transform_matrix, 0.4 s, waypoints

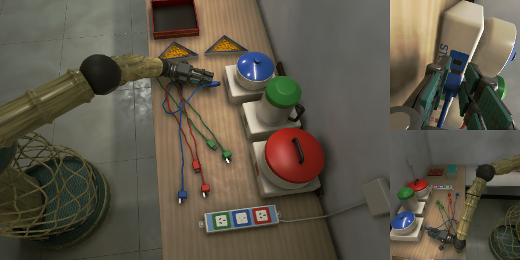R 966 85 54, 85 -51 -12, 10 -6 99, 23. Camera 661 -609 1092, 14 41 -90, 95 -32 1
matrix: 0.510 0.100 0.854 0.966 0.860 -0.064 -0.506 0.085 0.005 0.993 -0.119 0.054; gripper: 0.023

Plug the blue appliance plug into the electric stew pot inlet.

matrix: 0.521 0.101 0.848 0.980 0.854 -0.075 -0.515 0.080 0.011 0.992 -0.125 0.052; gripper: 0.000
